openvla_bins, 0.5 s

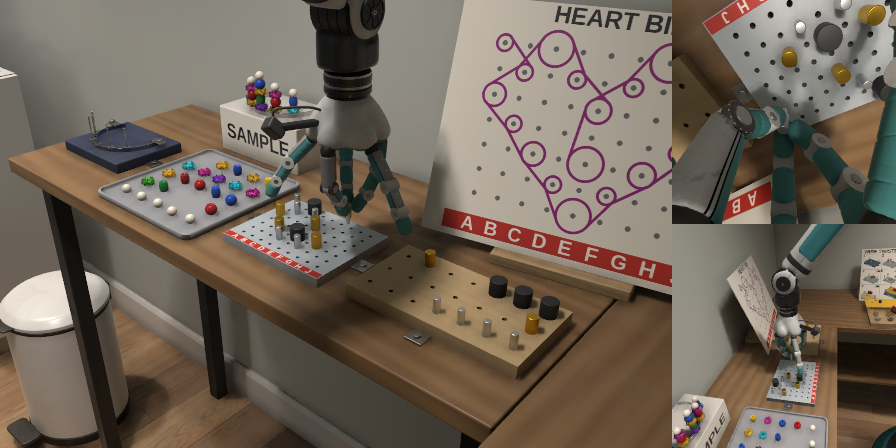R 16 -29 912, 1 88 47, 55 -40 74, 6, tips 0 -11 147, 102 -33 138, 7 8 147, -7 8 148, -103 -34 137. Base. Camera 1280, -1 -88 -47

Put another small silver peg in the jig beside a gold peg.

113 132 164 128 128 128 0 128 128 128 128 128 128 128 128 128 128 128 128 128 128 128 128 128 128
